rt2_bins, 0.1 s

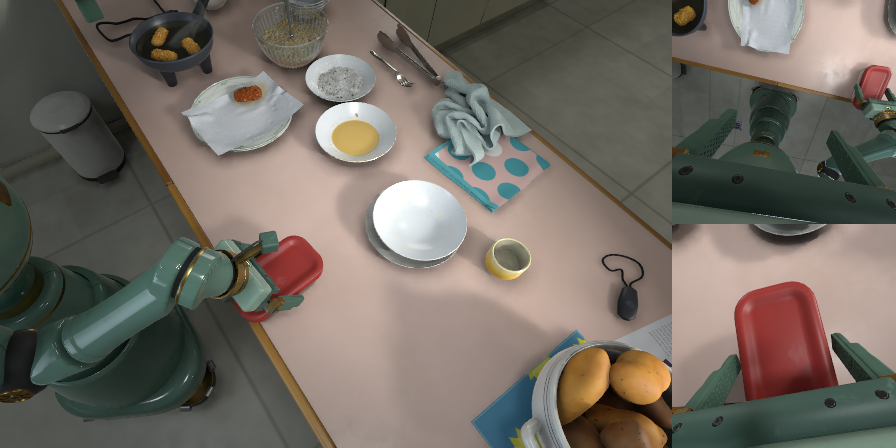R 456 -356 64, 52 5 -85, 9 -100 0, 110. L 411 -24 423, 0 0 -100, 0 -100 0, 110. Camera 385 -633 697, 30 41 -86, 82 -58 1

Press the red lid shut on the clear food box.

0 128 128 133 128 128 128 0 128 128 128 128 128 128 0
